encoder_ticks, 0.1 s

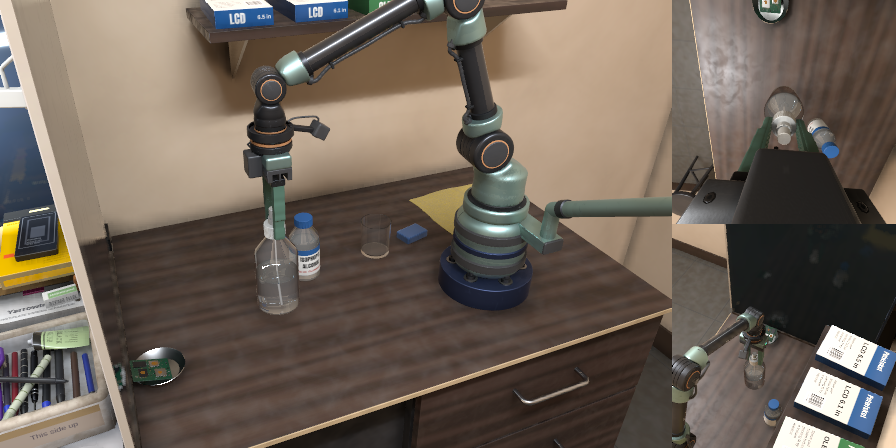R joints 6 12 103 64 -6, 403 -45 930, 1 0 -100, 0 -100 0, 33. Camera 618 741 1421, -32 -79 -52, -92 38 0
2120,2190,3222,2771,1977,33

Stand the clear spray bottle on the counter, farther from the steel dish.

2055,2097,3333,2758,2043,27
